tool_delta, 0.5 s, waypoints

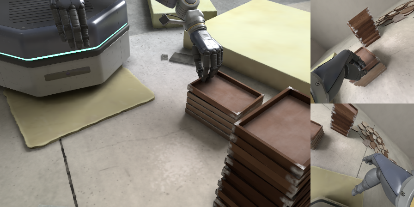R -194 332 699, 0 100 0, 36 0 -93, 96, tips 15 -12 123, 21 106 124, 4 106 125, -13 107 122, -28 104 102. L 146 510 768, 4 94 -33, -46 31 83, 1, tips 17 -38 124, 22 -56 126, 4 -51 125, -12 -48 122, -28 -50 109. Camera 608, 0 63 78, 100 1 0

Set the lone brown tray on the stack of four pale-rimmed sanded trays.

R500500500500500500500 L500502507500501500499t498486495i499509497m501505498r500502499l501500500
